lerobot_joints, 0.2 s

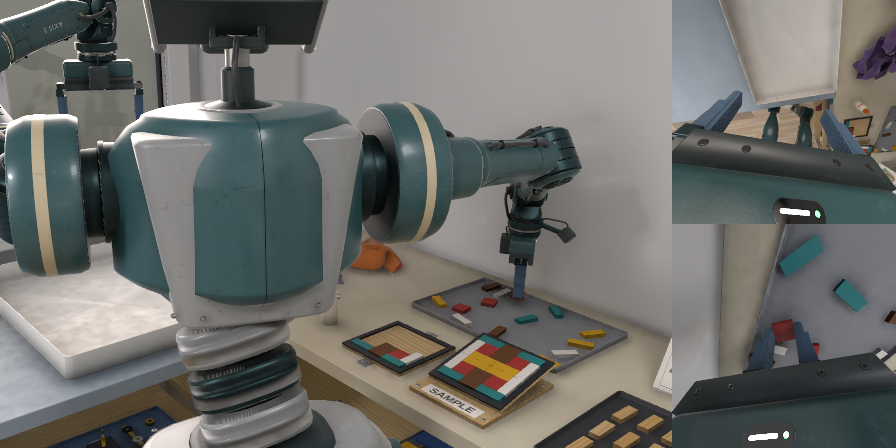R joints 84 70 -117 50 -70 64 -79, 412 -643 34, 0 0 -100, -82 57 0, 28. L joints 112 26 -90 71 -74 105 -133, 527 147 375, 0 0 -100, 0 -100 0, 110. Torso joints 394. Base. Camera -805 153 611, 91 -30 -30, -31 -95 1
{"right_j1.pos": 83.7, "right_j2.pos": 70.3, "right_j3.pos": -116.5, "right_j4.pos": 50.5, "right_j5.pos": -69.5, "right_j6.pos": 63.9, "right_j7.pos": -79.2, "right_grip.pos": 25, "left_j1.pos": 112.4, "left_j2.pos": 25.7, "left_j3.pos": -90.3, "left_j4.pos": 70.6, "left_j5.pos": -73.7, "left_j6.pos": 105.3, "left_j7.pos": -132.9, "left_grip.pos": 100, "t1.pos": 394.0, "forward.pos": 0.0, "left.pos": 0.0, "turn_left.pos": 0.0}

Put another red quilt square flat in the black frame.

{"right_j1.pos": 88.8, "right_j2.pos": 75.4, "right_j3.pos": -117.4, "right_j4.pos": 62.9, "right_j5.pos": -76.3, "right_j6.pos": 64.5, "right_j7.pos": -68.2, "right_grip.pos": 22, "left_j1.pos": 112.4, "left_j2.pos": 25.7, "left_j3.pos": -90.3, "left_j4.pos": 70.6, "left_j5.pos": -73.7, "left_j6.pos": 105.3, "left_j7.pos": -132.9, "left_grip.pos": 100, "t1.pos": 394.0, "forward.pos": -0.2, "left.pos": 0.1, "turn_left.pos": 0.0}
